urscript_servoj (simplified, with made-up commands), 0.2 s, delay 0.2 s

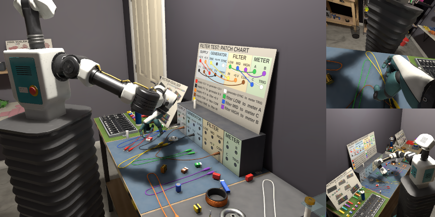R joints -13 68 108 100 -104 -85, 208 -422 100, -31 -16 -94, -37 93 -4, 38, tips 16 11 113, 15 83 114, 6 43 74, -10 40 66, -21 39 59. Torso joints 446. Base. Camera -836 -903 637, 88 35 -32, 36 -93 -3
servoj([-0.2183, 1.1918, 1.8825, 1.7430, -1.8209, -1.4854])
rq_move(155)
set_thumb([0.016, 0.011, 0.113])
set_index([0.015, 0.083, 0.114])
set_middle([0.006, 0.043, 0.074])
set_ring([-0.010, 0.040, 0.066])
set_little([-0.021, 0.039, 0.059])
set_torso([0.446])
set_base([0.000, 0.000, 0.0000])

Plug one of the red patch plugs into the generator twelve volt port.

servoj([-0.2017, 1.1733, 1.8941, 1.7316, -1.8406, -1.4577])
rq_move(154)
set_thumb([0.015, 0.010, 0.113])
set_little([-0.021, 0.038, 0.059])
set_base([0.021, 0.025, -0.0416])
